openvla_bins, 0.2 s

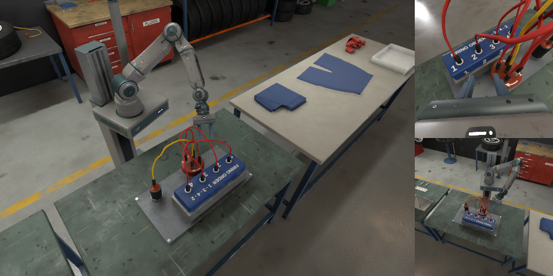R -4 -1 1261, 14 99 1, -98 14 -17, 43. Base. Camera 1117, 4 -70 -71

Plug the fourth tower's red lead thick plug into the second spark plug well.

104 101 123 128 127 127 151 128 128 128
